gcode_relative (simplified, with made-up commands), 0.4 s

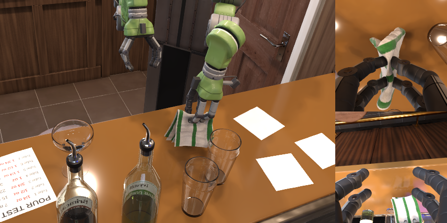R 444 19 1197, 32 28 -91, -65 76 0, 66, tips 18 -41 147, 18 41 147, -18 41 147, -18 -41 147. L 619 261 1194, 8 -12 -99, 81 59 -1, 0, tips 18 4 146, 18 -12 146, -18 -10 146, -18 6 146. Camera 1470 397 1894, -75 -20 -63, -33 94 11

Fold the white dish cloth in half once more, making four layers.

T1 G91 G1 X0.3 Y0.2 Z-0.1 A0.0 B0.0 C0.0 S65.3
T2 G91 G1 X0.6 Y-0.3 Z-0.8
